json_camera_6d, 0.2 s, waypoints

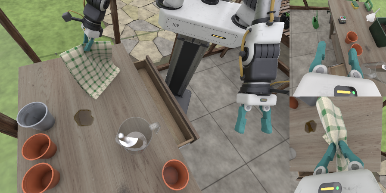R -251 -213 604, -46 66 60, -53 -74 42, 4. L 289 84 375, -2 100 7, -100 -1 -5, 59. Camera 1511, 5 -52 -85
{"right": {"position": [-0.251, -0.213, 0.604], "rotation": [-0.718, 0.122, -0.685, -0.525, -0.741, 0.419], "gripper": 0.004}, "left": {"position": [0.289, 0.084, 0.375], "rotation": [0.047, 0.071, -0.996, -0.999, -0.015, -0.049], "gripper": 0.059}}

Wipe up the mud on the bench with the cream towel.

{"right": {"position": [-0.282, -0.127, 0.573], "rotation": [-0.680, 0.131, -0.721, -0.569, -0.714, 0.408], "gripper": 0.002}, "left": {"position": [0.289, 0.084, 0.375], "rotation": [0.039, 0.072, -0.997, -0.999, -0.026, -0.041], "gripper": 0.059}}
